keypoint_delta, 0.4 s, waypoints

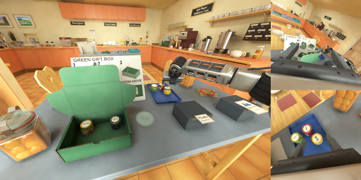R 231 271 578, 12 77 63, 98 0 -18, 69. L -275 -62 182, 44 7 90, 88 -24 -41, 110. Base. Head -12 29. Camera 1183, 0 49 87, 100 0 0

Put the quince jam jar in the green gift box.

R502551514 L500500500 B500500500
